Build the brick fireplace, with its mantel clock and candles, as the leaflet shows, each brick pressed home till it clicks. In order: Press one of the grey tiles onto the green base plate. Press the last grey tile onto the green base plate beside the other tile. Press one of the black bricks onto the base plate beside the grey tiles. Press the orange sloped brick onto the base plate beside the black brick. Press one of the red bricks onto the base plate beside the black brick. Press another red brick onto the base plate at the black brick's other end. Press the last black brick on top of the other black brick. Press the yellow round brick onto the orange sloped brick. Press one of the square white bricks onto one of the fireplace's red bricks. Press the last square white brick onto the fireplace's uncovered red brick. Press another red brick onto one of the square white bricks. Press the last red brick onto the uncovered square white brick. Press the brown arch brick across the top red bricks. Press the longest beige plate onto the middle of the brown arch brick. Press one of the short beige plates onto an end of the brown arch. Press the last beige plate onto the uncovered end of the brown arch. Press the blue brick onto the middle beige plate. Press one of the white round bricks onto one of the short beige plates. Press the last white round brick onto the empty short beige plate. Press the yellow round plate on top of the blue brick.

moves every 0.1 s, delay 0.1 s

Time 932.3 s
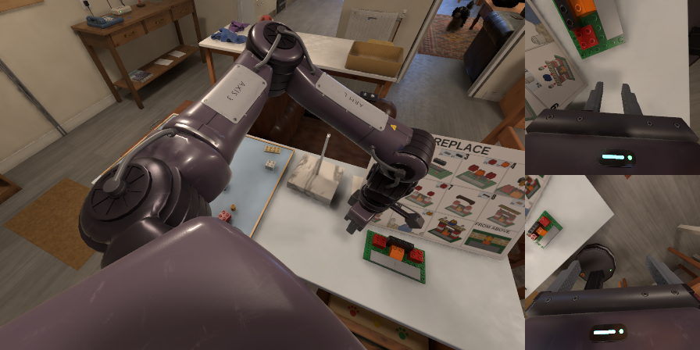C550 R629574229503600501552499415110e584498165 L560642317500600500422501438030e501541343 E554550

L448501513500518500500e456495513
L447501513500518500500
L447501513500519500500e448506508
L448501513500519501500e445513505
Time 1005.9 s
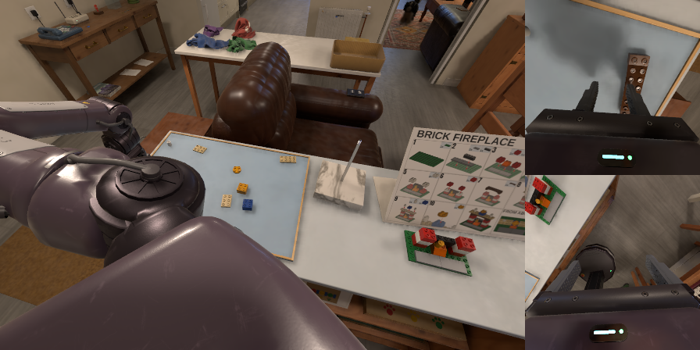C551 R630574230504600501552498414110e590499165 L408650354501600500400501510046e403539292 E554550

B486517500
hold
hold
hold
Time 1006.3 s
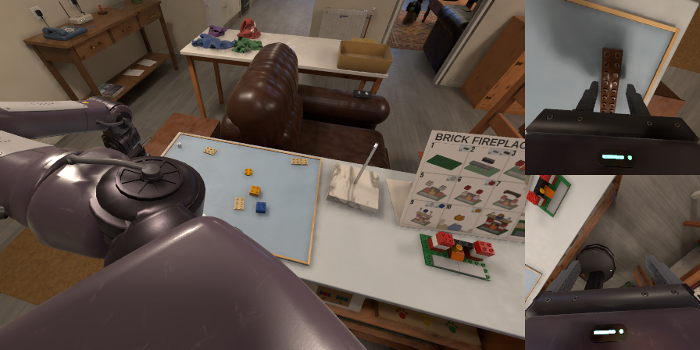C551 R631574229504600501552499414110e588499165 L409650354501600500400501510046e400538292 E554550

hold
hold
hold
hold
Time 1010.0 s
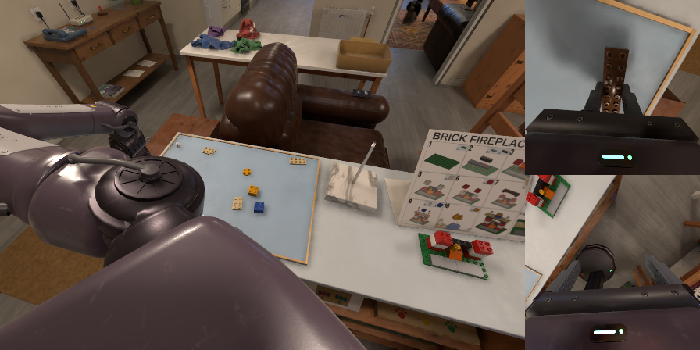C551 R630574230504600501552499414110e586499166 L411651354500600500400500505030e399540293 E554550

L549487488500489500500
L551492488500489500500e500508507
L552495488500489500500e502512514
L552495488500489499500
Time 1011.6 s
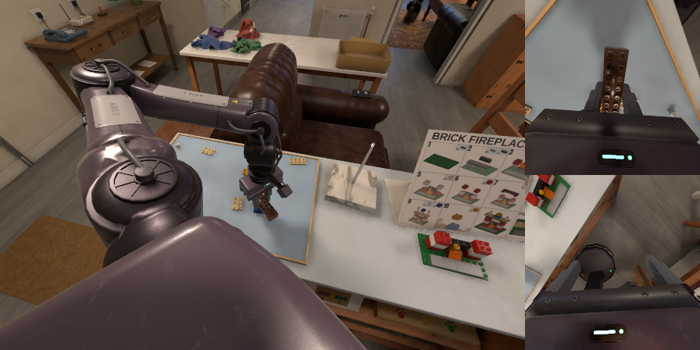C551 R629575230504600501552499414110e586499165 L501641335500600500419500441030e431554340 E554550

L551490487500488499500e558499521
L551489487500489499500e559488517
Re501501503 L551489488500489500500e560481511
L551491488500489500500e559478505
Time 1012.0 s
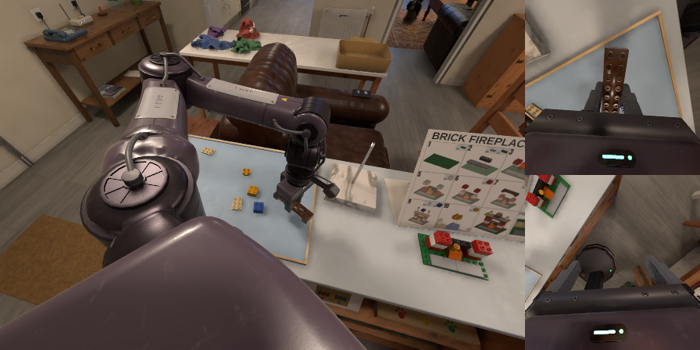C551 R629575230504600501552499414110e586499165 L524637330500600500430500428030e455553349 E554550

L551492488500489499500e558473498
L550492488500489499500e557474492
L550492488501488500500e558474486
L551494488500488500500e555479482
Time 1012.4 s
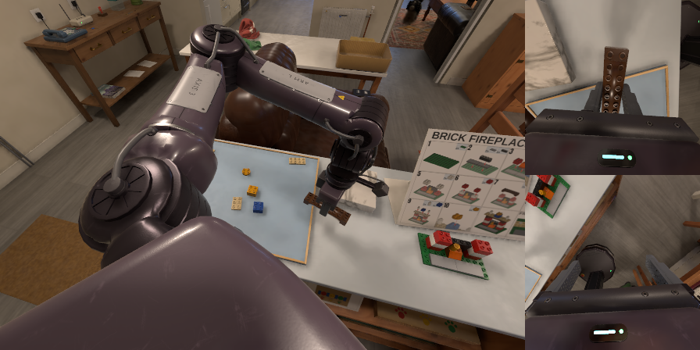C551 R629574229504600501552499414110e585499165 L547634326500600500444500417030e481543349 E554550

L552494489500489499500e552490479
L551494489500489499500
L550495488500489499500
L548497488500490499500e545498470
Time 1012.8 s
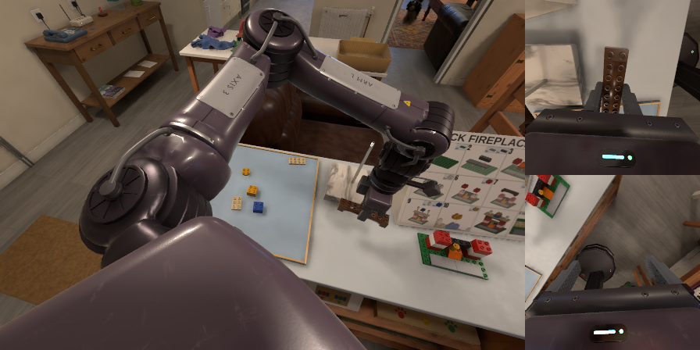C550 R629575229504600501552499414110e585499165 L570631321499600500460500409030e503537341 E554550

L541500490500491499500e539497470
L532502493501493499500
L517506496500496499500
L506507499500498499500
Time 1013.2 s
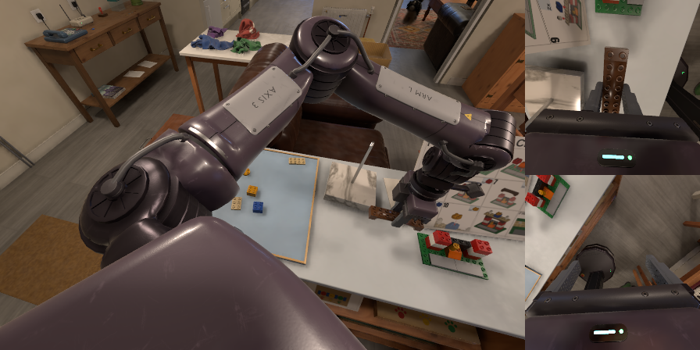C550 R629575229504600501552499414110e585499165 L588632317499600500472500404030e519537330 E554550

L500505500
hold
L498499500500500500500
hold
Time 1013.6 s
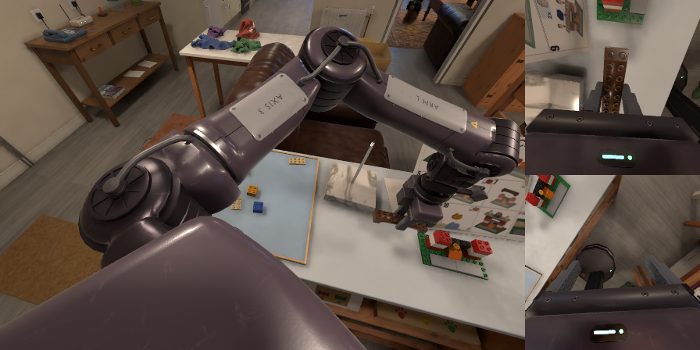C551 R629574229504600501552499414110e585499165 L591634316500600500474500403030e521539328 E554550

B501499500
B505494500
B514485500
B524474500
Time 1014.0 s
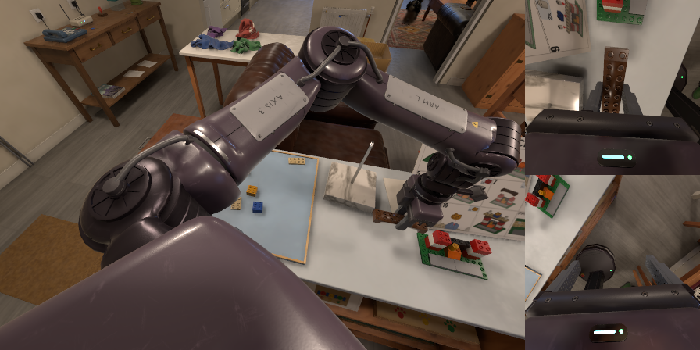C551 R629574229504600501552499414110e586499165 L591634317500600500474500403030e522539328 E554550

B532465500
B537460500
B540457500
B539458501
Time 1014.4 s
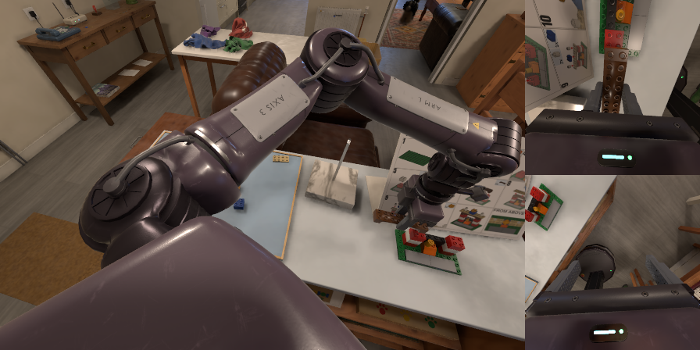C551 R630575230504600501552499414110e586499165 L591634317500600500474500403030e522539328 E554550

B535462501
B529469500
B521477500
B511488500
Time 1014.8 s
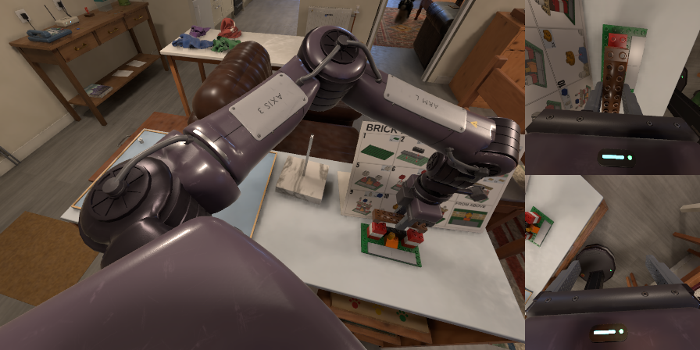C550 R628575230503600501552499414110e583499165 L590634317500600500474500403030e519539329 E554550

hold
hold
hold
hold
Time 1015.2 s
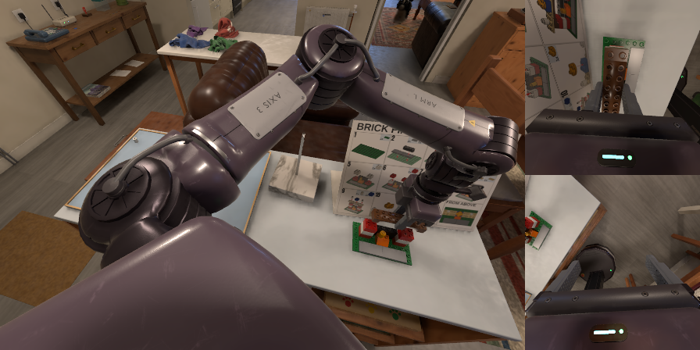C550 R628574230504600501552499414110e584498165 L590634317500600500474500403030e520538329 E554550

hold
L502501499
hold
hold
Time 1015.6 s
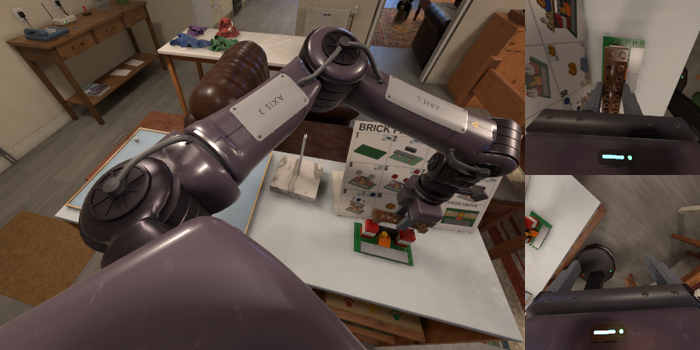C550 R629575229503600501552499414110e585499165 L591634317500600500474500403030e521539328 E554550

hold
hold
L497503499
L495507498
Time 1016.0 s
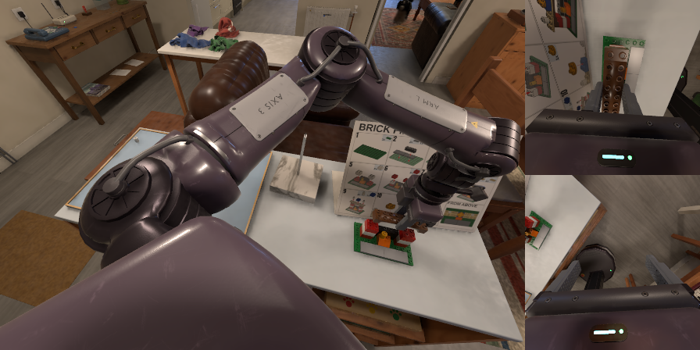C550 R629574229504600501552499414110e585499165 L591634317500600500474500403030e521539328 E554550

L495506498
L496503499
hold
hold
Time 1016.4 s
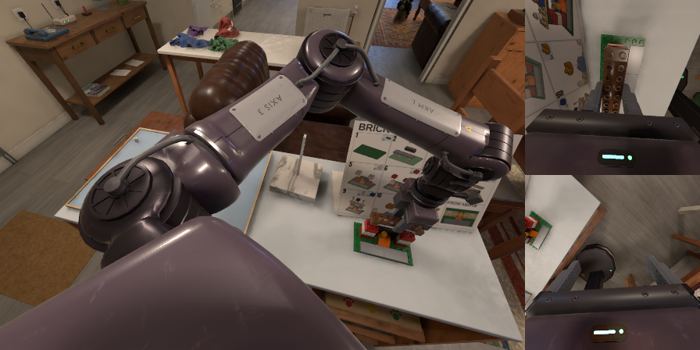C550 R629575229504600501552499414110e585499165 L589636316500600500474500403030e520540329 E554550

hold
hold
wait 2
L497499501
hold
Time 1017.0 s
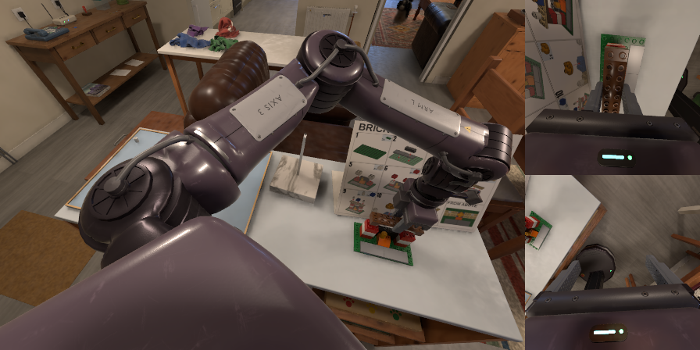C550 R629575229504600501552499414110e585499165 L589636316500600500474500403030e521540329 E554550

hold
hold
L499504499
L500508499
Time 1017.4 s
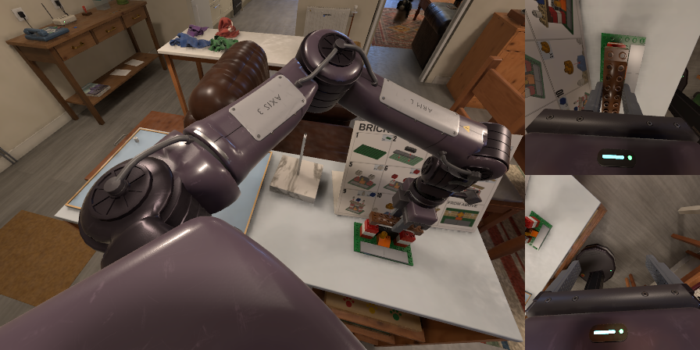C550 R629575229504600501552499414110e585499165 L589636316500600500474500403030e520540329 E554550

L499508500
L499506500
L498504500
L498503500
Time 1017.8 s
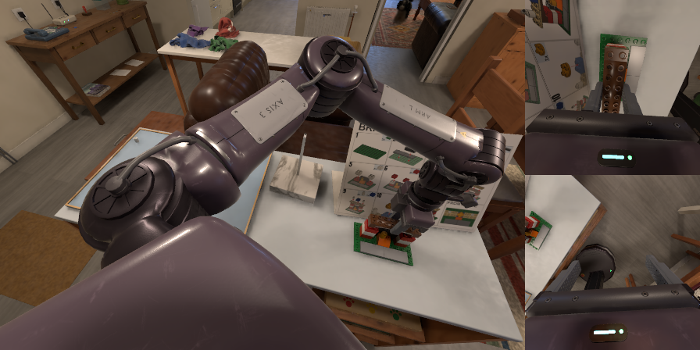C550 R629575229504600501552499414110e585499165 L589640316500600500474500403030e521542329 E554550

L498503500
L499503500
L499506500
L498510500
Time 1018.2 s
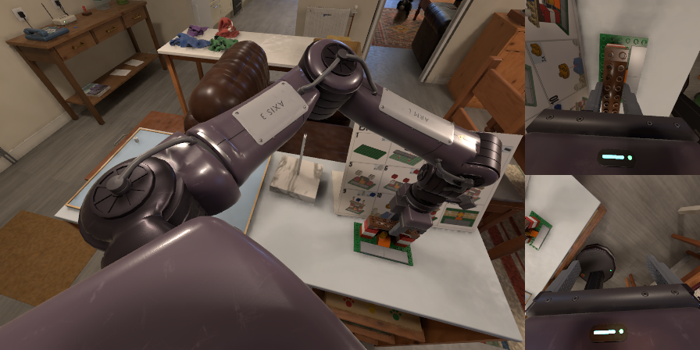C550 R629575229504600501552499414110e585499165 L589641316500600500474500403030e522543329 E554550

L498509500
hold
hold
L498504500
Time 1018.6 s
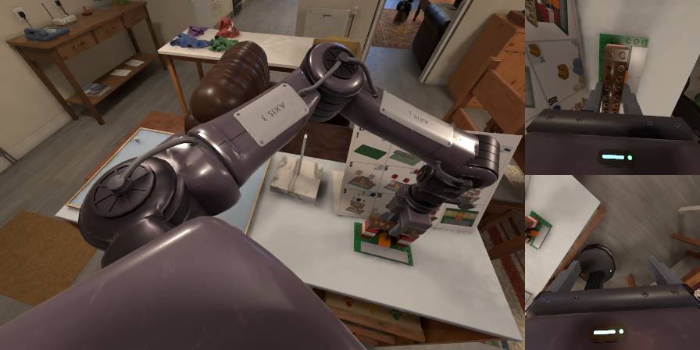C550 R629575230504600501552499414110e586499166 L590642316500600500474500403030e523544329 E554550

L498501500499500500510
L498500500499500500507
hold
hold
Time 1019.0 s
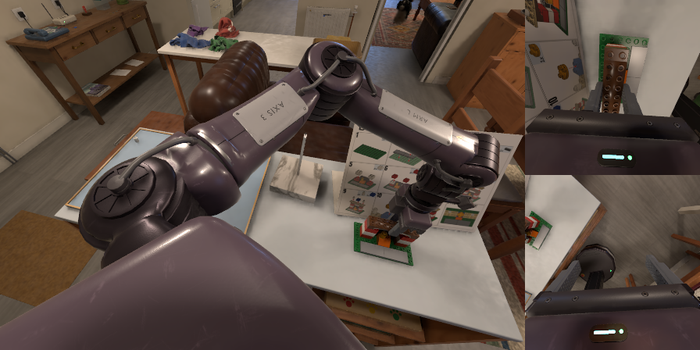C550 R629575230504600501552499414110e585499165 L589642316500600500474500403031e522544329 E554550

hold
hold
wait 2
L497487501
L493475503500499499503
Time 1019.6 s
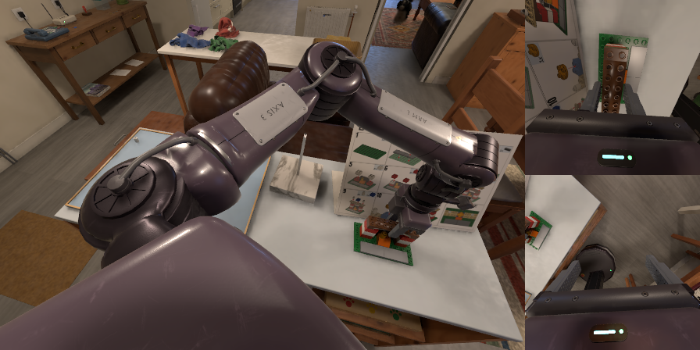C550 R629574229504600501552499414110e585499165 L589642316500600500474500403037e521544329 E554550

L477477508500498499500e480485515
L459486515500498500500e468487523
L451495519500498500500
L450501519500498500500
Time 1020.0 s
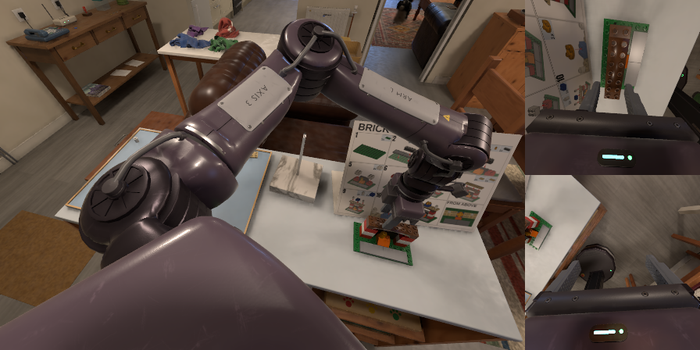C550 R629575229504600501552499414110e585499165 L580634320501600500476500403040e511537336 E554550

L450504518500498501500
L451505518500498501500
L451505518500497500500e455501515
L451506518
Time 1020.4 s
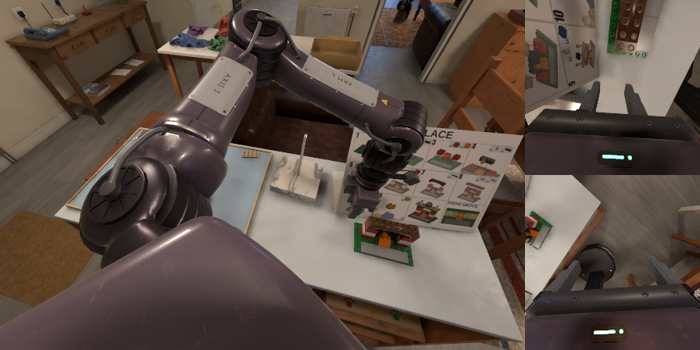C551 R629574229504600501552499414110e585499165 L559635327500600500479500402040e492538346 E554550

L451506518500498501500
L451506518500498501500
L451507518500498500500
L451507519500497500500
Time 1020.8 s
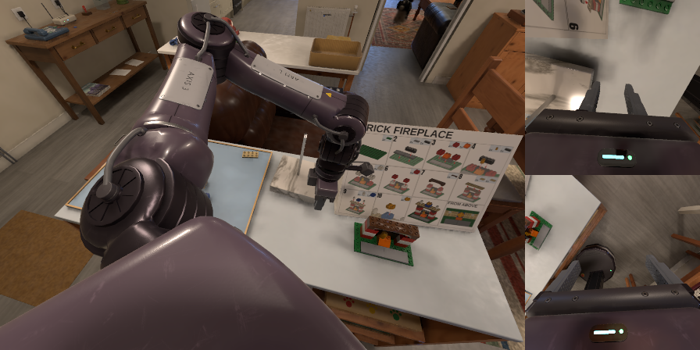C551 R629574229504600501552499414110e585499165 L537638335500600500483500401040e470540350 E554550

L453506522e454510494
L455506525500498501500e456510492
L460506530500497500500
L463506535
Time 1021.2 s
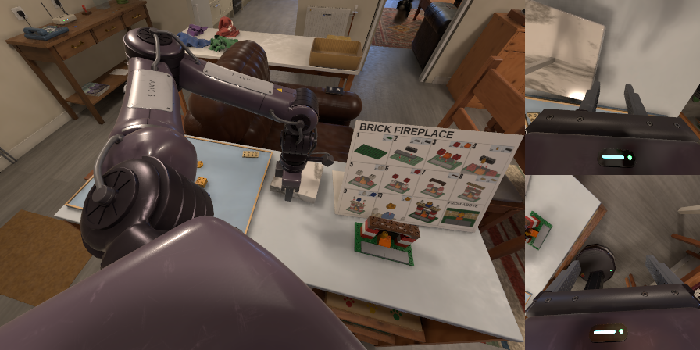C551 R629575229504600501552499414110e586499165 L517641345501600500486500401040e448546347 E554550

L468505540500498501500
L473502543500497501500
L477502545
L480502546501498500500
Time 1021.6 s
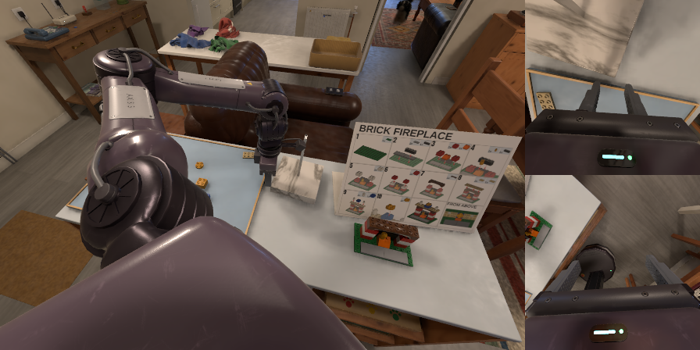C551 R629575230504600501552499414110e586499165 L503644363500600499490499400040e436551342 E554550

L481501547501497500500
L480501547501497500500
L480503546501498500500
L482504545501498500500
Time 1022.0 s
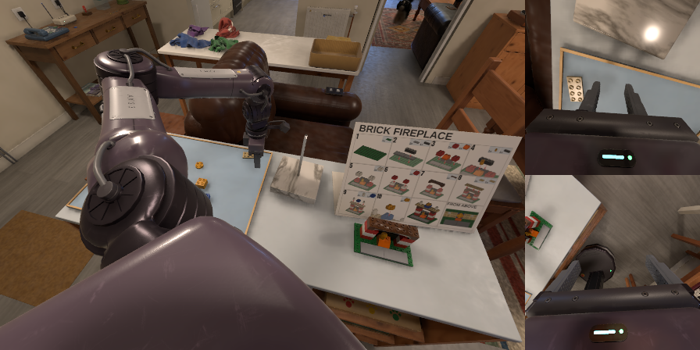C551 R629575230504600501552499414110e586499165 L493645384500600499494499400040e437551343 E554550

L485506537
L489508526501499500500
L493508514501499500500
L497507505
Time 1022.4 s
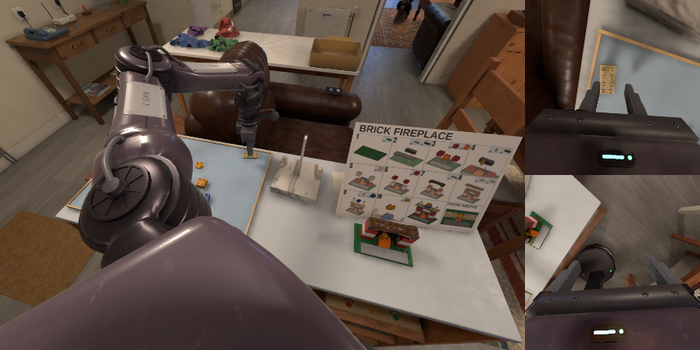C551 R629575229504600501552499414110e586499164 L487649400501600499496499400040e444551346 E554550

hold
hold
hold
hold
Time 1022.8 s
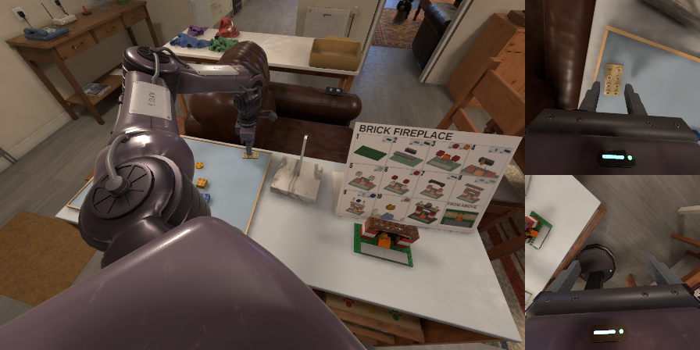C551 R629575229504600501552499414110e586499165 L486651402501600500497500400040e446551346 E554550

hold
L501498497
hold
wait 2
L500504499
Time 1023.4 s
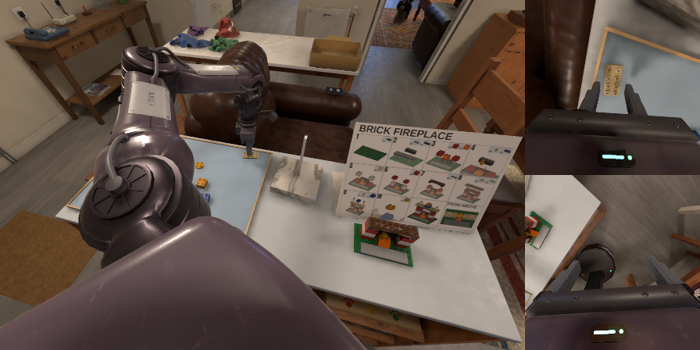C551 R629575229504600501552499414110e586499165 L486651402500600500497500400040e445551346 E554550

L500508499e506506501
L500510498e505507502
L500510499e506506502
L500508499
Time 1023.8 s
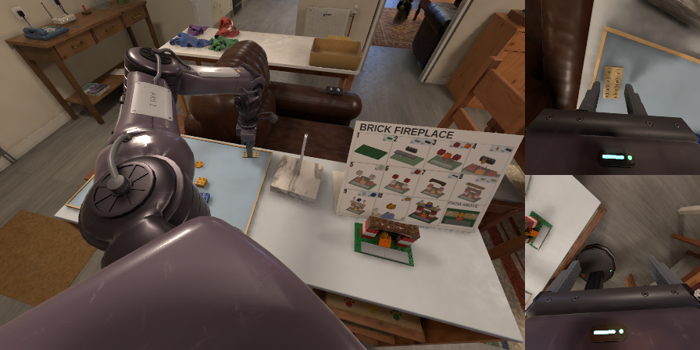C551 R629574229504600501552499414110e586499165 L486653401500600500497500400040e446552347 E554550

L499505498
hold
hold
L500499499500500500460
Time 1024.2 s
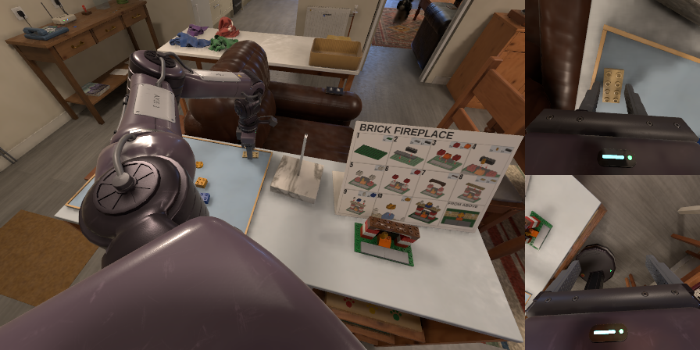C551 R629574229504600501552499414110e586499165 L486656401500600500497500400040e447553347 E554550

hold
hold
hold
hold
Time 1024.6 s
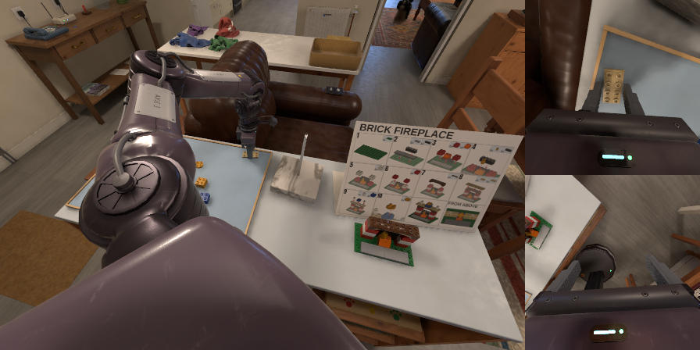C551 R629574229504600501552499414110e586499165 L486656402500600500497500400028e447553347 E554550

hold
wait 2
L502487492
L505475484500501500500
L511474469500502500500
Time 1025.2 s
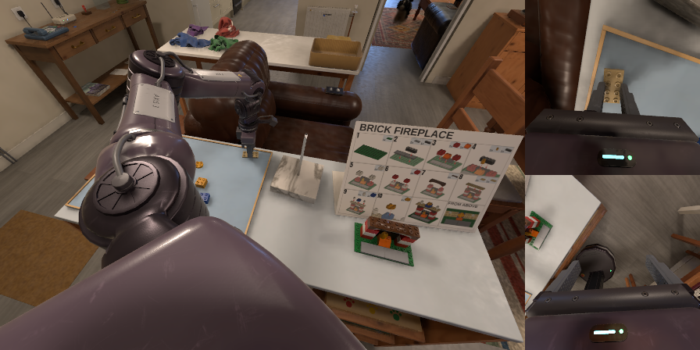C551 R629575229504600501552499414110e586499165 L487654400500600500497500400024e446553346 E554550

L517480456500502501500
L520487450500502501500
L521492448499503500500
L520495447
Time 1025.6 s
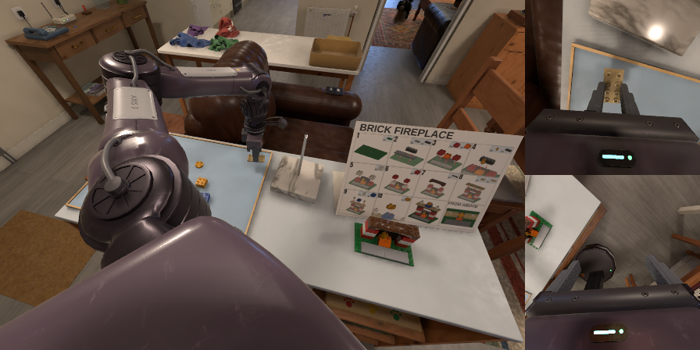C551 R629574229504600501552499414110e586499165 L494645384500600501494501400024e438552343 E554550

L521495448499502500500
L522494449500503500500
L525493450500503500500
L530492453499502500500e523493510
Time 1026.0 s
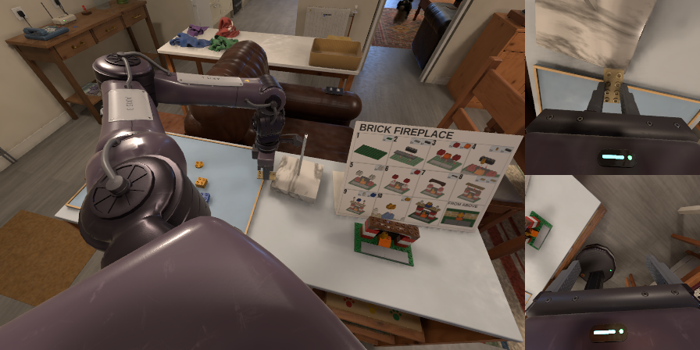C551 R629574230504600501552499414110e586499165 L504643362500600501490501401024e436552342 E554550

L536491458499502499500e533490512
L541490464500503500500e542489514
L544489470500503500500e550490512
L548489474499502500500e554485509
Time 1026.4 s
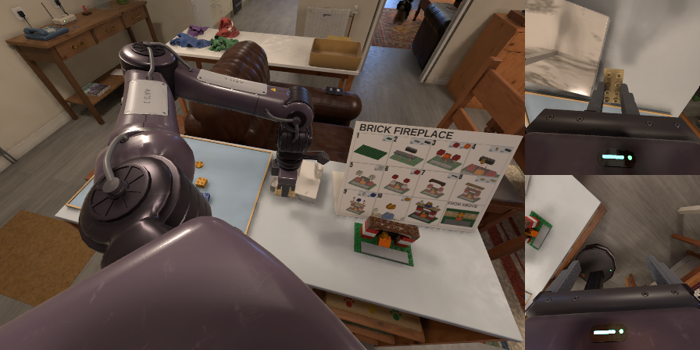C551 R629575230504600501552499414110e586499165 L519640344500600500486500401024e449549348 E554550

L549489477499502500500e557482504
L550488479500503499500e556485499
L550488480500503499500e556482493
L550490480500502500500e556484489
